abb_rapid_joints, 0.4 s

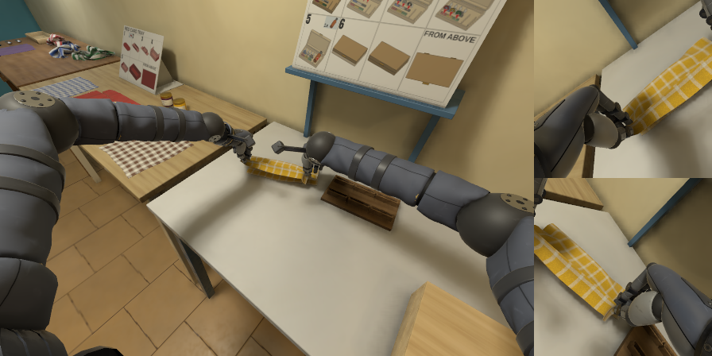R joints 80 8 -90 68 42 -61 65, 687 38 73, 11 1 -99, 98 13 11, 0, tips 14 38 125, 20 49 125, 3 51 125, -12 47 122, -27 49 110. L joints 100 40 -125 79 72 -27 44, 696 246 74, 11 -2 -99, -97 22 -11, 0, tips 16 -38 125, 22 -51 126, 5 -49 124, -13 -47 122, -28 -49 109. Torso joints 648. Base. Head 15 44. Camera 130 21 564, 69 18 -69, 26 -97 0
T_ROB_R: MoveAbsJ [79.5,7.8,-90.4,67.7,41.9,-61.3,65.0], vmax, fine, tool0;
T_ROB_R: g_MoveTo 0.0;
T_ROB_R: Set_thumb [13.5,38.2,124.9];
T_ROB_R: Set_index [19.9,49.0,125.0];
T_ROB_R: Set_middle [3.3,51.1,124.9];
T_ROB_R: Set_ring [-12.5,47.2,122.0];
T_ROB_R: Set_little [-27.2,49.5,109.6];
T_ROB_L: MoveAbsJ [100.4,40.2,-124.7,79.0,72.2,-26.9,44.3], vmax, fine, tool0;
T_ROB_L: g_MoveTo 0.0;
T_ROB_L: Set_thumb [15.9,-38.1,124.8];
T_ROB_L: Set_index [21.9,-50.9,125.8];
T_ROB_L: Set_middle [4.6,-48.7,124.2];
T_ROB_L: Set_ring [-12.7,-47.3,122.0];
T_ROB_L: Set_little [-27.6,-49.1,109.2];
Set_torso [648.3];
Set_base [0.0,0.0,0.0];
Set_head [14.9,44.0];

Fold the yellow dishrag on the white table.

T_ROB_R: MoveAbsJ [81.2,9.4,-89.8,72.9,39.6,-64.6,68.2], vmax, fine, tool0;
T_ROB_R: Set_thumb [18.7,69.9,110.3];
T_ROB_R: Set_index [19.5,35.6,118.4];
T_ROB_R: Set_middle [4.6,43.9,121.1];
T_ROB_R: Set_ring [-12.5,47.1,122.0];
T_ROB_R: Set_little [-27.1,49.4,109.6];
T_ROB_L: MoveAbsJ [101.2,43.9,-120.9,83.4,67.1,-29.0,45.7], vmax, fine, tool0;
T_ROB_L: Set_thumb [18.9,-68.1,110.5];
T_ROB_L: Set_index [19.3,-33.4,117.6];
T_ROB_L: Set_middle [4.9,-42.5,120.8];
T_ROB_L: Set_ring [-12.6,-47.7,122.0];
T_ROB_L: Set_little [-27.6,-49.3,109.2];
Set_head [14.7,44.0];
